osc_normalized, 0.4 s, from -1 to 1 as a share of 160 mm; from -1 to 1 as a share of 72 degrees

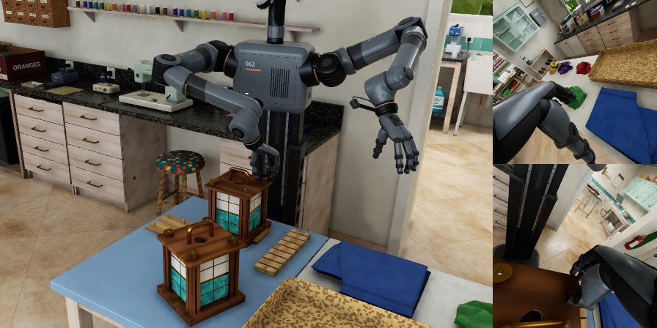R 384 77 202, 2 -1 -100, -81 59 -2, 30, tips 17 24 123, 26 70 125, 6 70 124, -13 40 66. L 453 473 340, -1 0 -100, -71 -70 1, 96, tips 17 13 122, 29 -106 123, 6 -107 125, -18 -107 121. Base. Camera 1789 486 824, -88 -30 -37, -33 94 3

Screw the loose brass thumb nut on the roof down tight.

[-0.002, -0.001, 0.001, 0.005, 0.010, 0.678, 0.39, 0.000, 0.000, 0.000, 0.000, 0.000, 0.000, 0.000, 0.000, 0.000, 0.000, 0.000, 0.000, 0.000, 0.000, 0.000, 0.000, 0.000, 0.000, -1.00, 0.000, 0.000, 0.000, 0.000, 0.000, 0.000, 0.000, 0.000, 0.000, 0.000, 0.000, 0.000, 0.000, 0.000, 0.000]
